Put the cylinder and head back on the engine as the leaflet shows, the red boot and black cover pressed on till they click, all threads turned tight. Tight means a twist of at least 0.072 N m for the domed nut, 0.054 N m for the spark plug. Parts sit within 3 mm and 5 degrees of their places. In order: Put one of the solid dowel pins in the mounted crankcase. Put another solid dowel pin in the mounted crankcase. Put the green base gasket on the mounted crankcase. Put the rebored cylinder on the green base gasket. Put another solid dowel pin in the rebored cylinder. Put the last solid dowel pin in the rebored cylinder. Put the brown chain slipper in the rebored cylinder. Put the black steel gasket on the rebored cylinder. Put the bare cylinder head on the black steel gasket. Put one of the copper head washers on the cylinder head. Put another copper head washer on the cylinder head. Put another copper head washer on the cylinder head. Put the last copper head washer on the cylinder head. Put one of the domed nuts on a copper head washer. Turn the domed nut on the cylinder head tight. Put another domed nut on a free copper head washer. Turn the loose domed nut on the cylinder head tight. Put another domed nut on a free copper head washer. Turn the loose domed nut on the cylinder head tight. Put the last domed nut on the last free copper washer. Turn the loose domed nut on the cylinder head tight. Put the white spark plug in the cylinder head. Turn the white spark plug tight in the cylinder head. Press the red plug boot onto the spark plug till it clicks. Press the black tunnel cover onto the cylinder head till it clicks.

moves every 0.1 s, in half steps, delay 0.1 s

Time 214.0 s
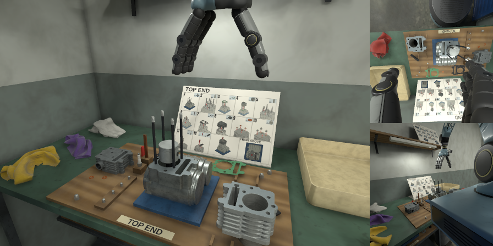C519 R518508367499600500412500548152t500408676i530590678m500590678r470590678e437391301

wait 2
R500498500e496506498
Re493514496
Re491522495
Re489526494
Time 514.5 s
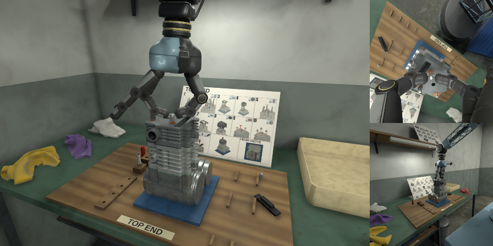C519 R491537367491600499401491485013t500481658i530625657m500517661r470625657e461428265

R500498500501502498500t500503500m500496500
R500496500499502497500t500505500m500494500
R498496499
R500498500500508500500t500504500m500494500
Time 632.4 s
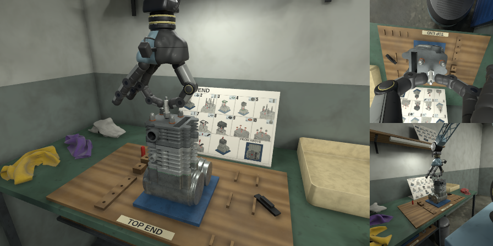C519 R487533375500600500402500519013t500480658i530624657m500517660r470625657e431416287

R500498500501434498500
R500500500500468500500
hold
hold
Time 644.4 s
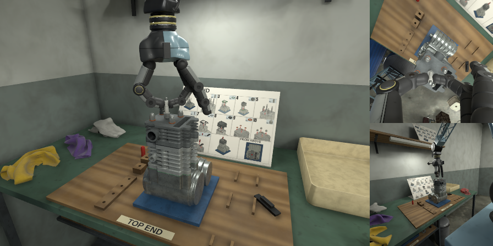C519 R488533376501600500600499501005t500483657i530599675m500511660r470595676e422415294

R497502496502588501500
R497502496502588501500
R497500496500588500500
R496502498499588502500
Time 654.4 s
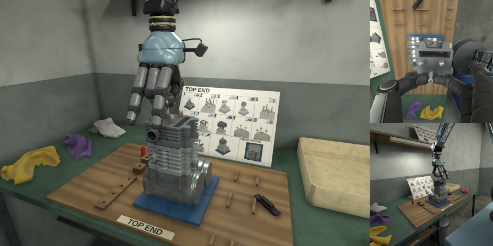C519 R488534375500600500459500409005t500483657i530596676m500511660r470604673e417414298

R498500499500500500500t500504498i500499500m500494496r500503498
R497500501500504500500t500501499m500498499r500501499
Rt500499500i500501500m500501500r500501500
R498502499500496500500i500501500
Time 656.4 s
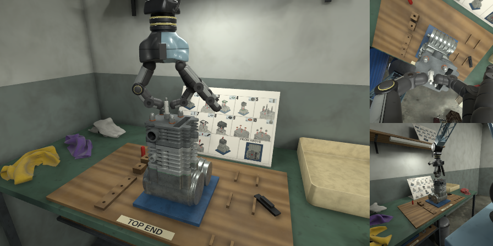C519 R488534375500600500598500519014t500480658i530625657m500517660r470621660e422415294

R499500502498408499500r500505496e513500489
R500500500500408500500
R501500498500410500500r500501499
R500500500500410500500r500501499
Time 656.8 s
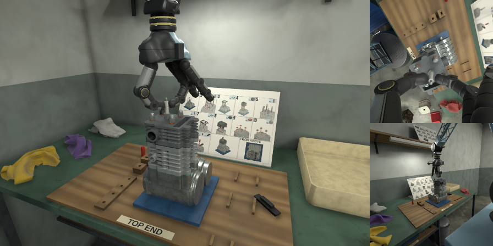C519 R488534375500600500567500574014t500480658i530625657m500517660r470624658e425415293

R497500501500408500500
R498498499500408500500
R498500499500410500500
R499500502500410500500
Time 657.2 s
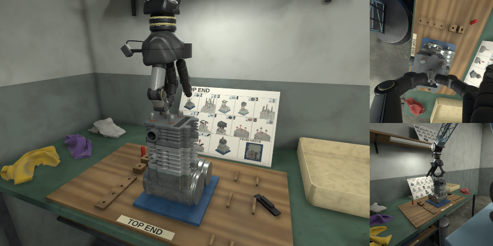C519 R487534375500600500508500600014t500480658i530625657m500518660r470623658e426415291

R500500500500410500500
R501500498500408500500
R498500499501408498500
R500500500499410497500
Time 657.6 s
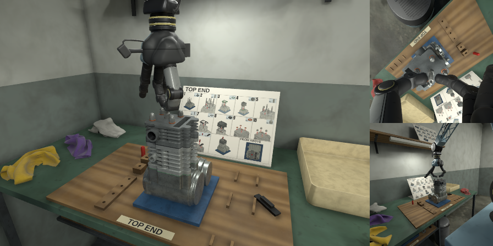C519 R487534375500600500446500584014t500480658i530625657m500518660r470623658e428415289

R500500500498410499500
R500500500500408500500e518502487
R501500498500408500500
R499498497500410500500
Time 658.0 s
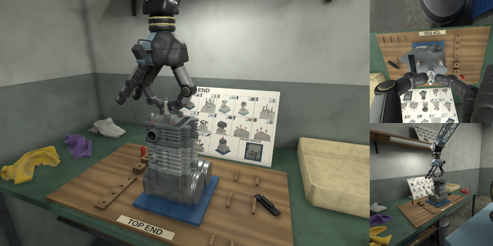C519 R487534375500600500406500534014t500480658i530625657m500518660r470623658e431415287

R498500499498410499500
R500500500500410500500
R501500498500410500500
R501500498500434500500
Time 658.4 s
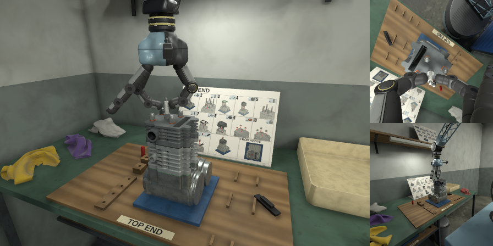C519 R487534375500600500404500470014t500480658i530625657m500518660r470623658e433416285

R500500500500470500500
hold
hold
R499500502500500500500
R499498502501498498500t500504500m500496500
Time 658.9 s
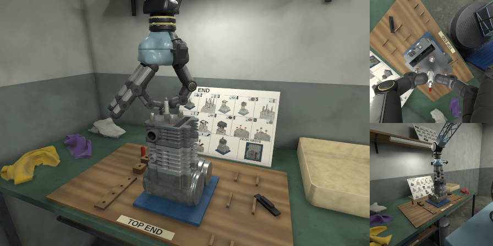C519 R487534375500600500409500458014t500480658i530625657m500518660r470623658e434416285

Rt500505500m500495500
R498498499500500500500
Rt500499500m500495500
R498500499500508500500t500500499m500499500
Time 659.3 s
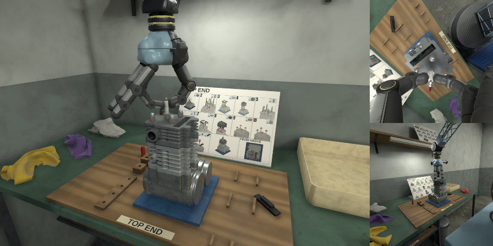C519 R487534375500600500410500457007t500483658i530625657m500514660r470623658e434416285

R498500499500536500500t500506496i500498502m500490494r500499500
R500502500500566500500t500514492i500495504m500482488r500496503
R501500503500582500500t500518489i500491507m500476483r500493506
R500498500500586500500t500516490i500492506r500493505
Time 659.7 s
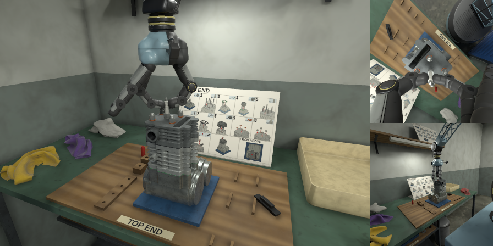C519 R487534375500600500401500487004t500484657i530621660m500511659r470617663e432416286

R500498500502586501500t500517490i500492506m500476484r500495504
R500498500502586501500i500492505r500495503
R500498500500586500500i500492505r500494504
R499498502500586500500i500492505
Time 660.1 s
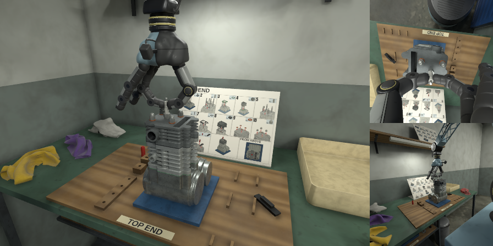C519 R487534375500600501411499546004t500485657i530610668m500512659r470610669e429415288

R500498500500586500500i500492505r500494504
R500498500500586500500t500516490i500492505
R500498500498586499500i500492504m500475483
R500498500498584499500
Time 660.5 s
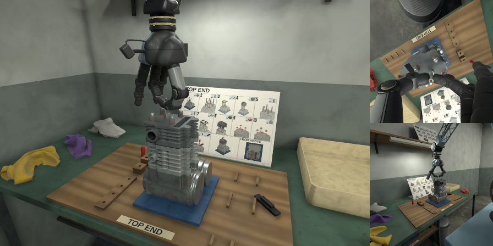C519 R487534376500600501455499589004t500485657i530601673m500512659r470604673e427415290

R500498500500584500500e495500504
R500498500500586500500i500497501r500501499
R500498500500586500500
R500498500500586500500i500498501r500500499
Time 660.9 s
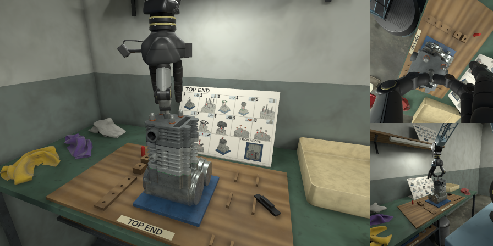C519 R488534376500600500514500599004t500485657i530596676m500512659r470603673e426415291

R500498500500586500500r500497501
R500498500500586500500r500496502
R501498498499586502500r500494503
R501498498499586502500
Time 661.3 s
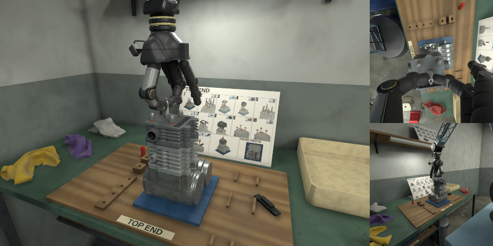C519 R488534376501600501568499573004t500485657i530595676m500512659r470601674e424414293

R501498498500586500500
R501498498500586500500r500497501
R501498498502584501500
R501498498501584503500
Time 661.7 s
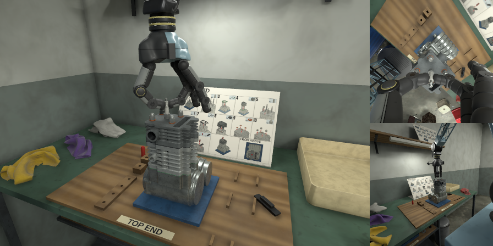C519 R488534375501600500598499521004t500485657i530595676m500512659r470596676e422414294

R499498497499586502500
R499498497499586502500
R499498497500586500500
R499498497502580501500
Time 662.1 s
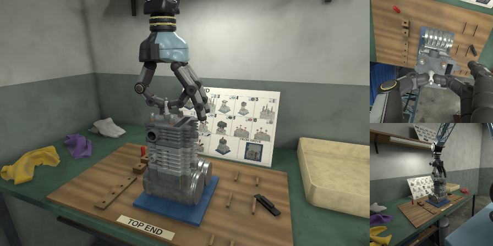C519 R488534375500600500592500461004t500485657i530595676m500512659r470595676e420414296

R499498497502552501500
hold
hold
hold
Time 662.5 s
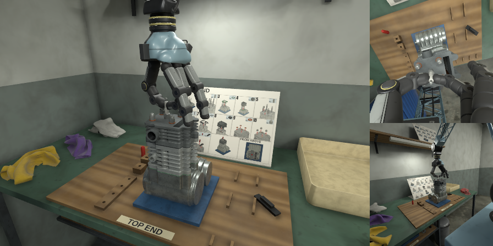C519 R488534375501600500576500435004t500485657i530595676m500512659r470595676e420414296

R501498498500516500500
R501498498500532500500e504502497
R501498498502540501500
R501498498502542501500
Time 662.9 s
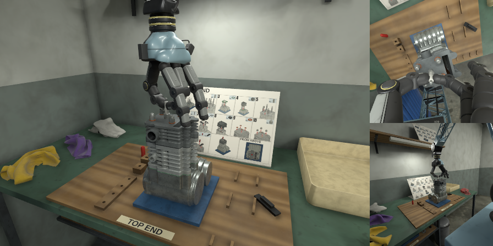C519 R488534375501600500566499424004t500485657i530595676m500512659r470595676e420415296

R500498500502542501500
R500498500502542501500
R499498497502542501500
R499498497502538501500
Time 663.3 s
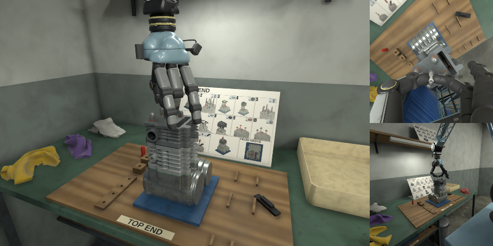C519 R488534375501600500540500408004t500485657i530595676m500512659r470595676e419414297

R498498499501524503500
hold
R500498500500502500500
hold
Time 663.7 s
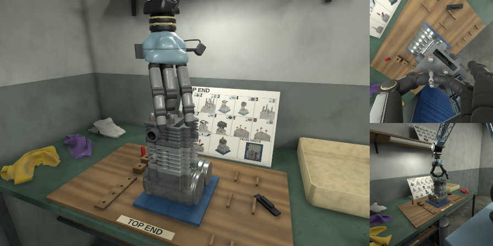C519 R488534375500600500527500404004t500485657i530595676m500512659r470595676e419415297

hold
Rt500512493m500480487
Rt500504498m500492497
Rt500499500m500499500
R501498498m500501500
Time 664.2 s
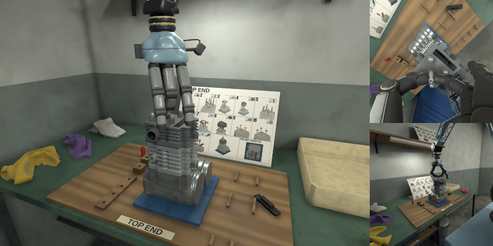C519 R488534375501600500527500404006t500484658i530595676m500512660r470595676e419414297

Rt500500499
Rt500500499m500501499
Rt500498499m500502499
Rt500495499i500510495m500506499r500510495
Rt500494499i500517491m500506500r500517491
Rt500496500i500517490m500504501r500517490
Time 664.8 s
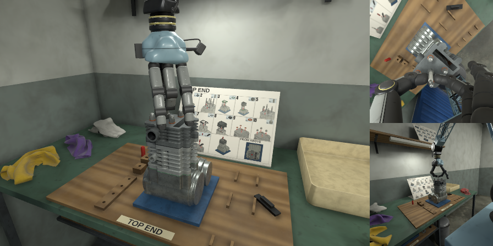C519 R488534375500600500527500404014t500480657i530599674m500517659r470600674e419414297

Rt500499501i500516489r500516489
Rt500501501i500514489r500514489
R500494500t500500501i500511491m500502500r500511492
R500474500t500499500r500507495
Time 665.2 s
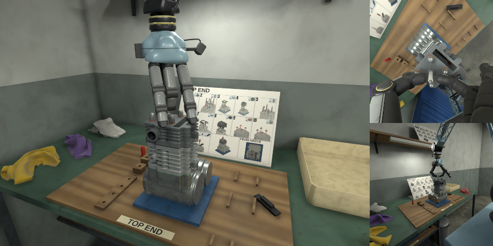C519 R488534375500600500526500404019t500477658i530619661m500520660r470620661e419414297

R497448501i500504497
R491422513
R483414532500498500500
R466450570r500501499
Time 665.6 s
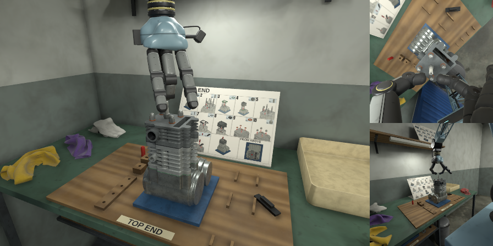C519 R487522377501600500526500404022t500477658i530625656m500521660r470623658e415413294

R450500605
R441534625499498502500
R437538628r500502498
R439534624502498501500
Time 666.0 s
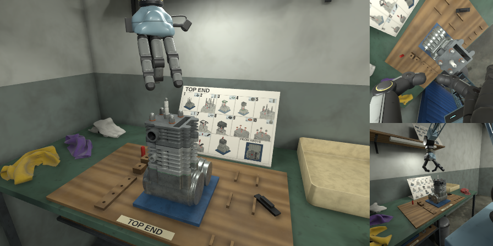C519 R477521397500600499528499404022t500477658i530625657m500522660r470623659e418417307

R439536624
R440544622502498501500e517540582
R443556617r500503497e516544584
R450576605503498499500e514548583
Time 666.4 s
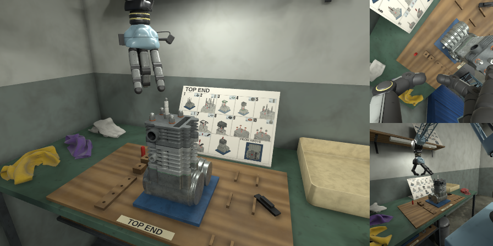C519 R465529422500600499529499404022t500476658i530625657m500522660r470623659e422426324

R456596590
R468616562
R480630541
R492640519
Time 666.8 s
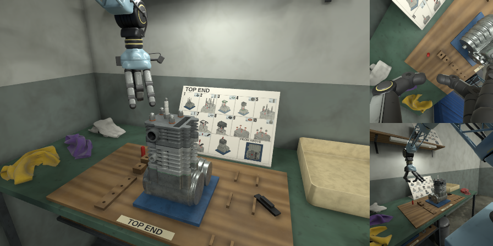C519 R456549439500600499530499404022t500476658i530625657m500522660r470622659e423436340

R499642506
R503634499e524546543
R502622496e524544540
R502596496e518536533
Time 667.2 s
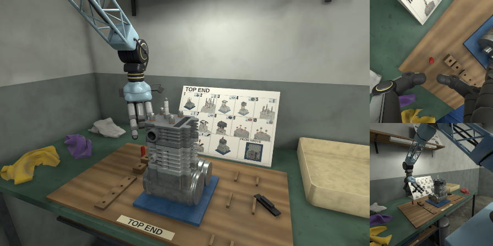C519 R456577440500600500530500404022t500476658i530625657m500522660r470622659e427446349

R501568498
R501534498
R501512498
hold
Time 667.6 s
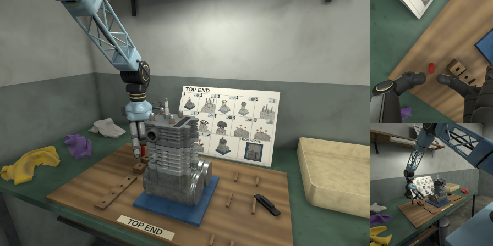C519 R456589440500600500529500404022t500476658i530625657m500522660r470622659e429449353

hold
R503510499500498500500
R503522499
R503530499
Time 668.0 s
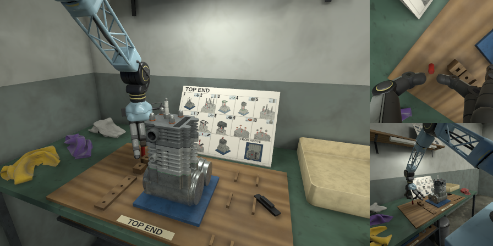C519 R456590440500600500530500405022t500476658i530625657m500522660r470622659e429450353

R501526498
R499516497
hold
R500500500
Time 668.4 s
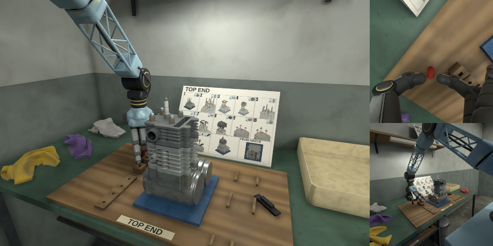C519 R456595440500600500530500405022t500476658i530625657m500522660r470622659e430452355

Rt500502500m500498500r500502498
Rt500505500m500495500
hold
Rt500504500m500495500r500503497
Rt500503500m500495500
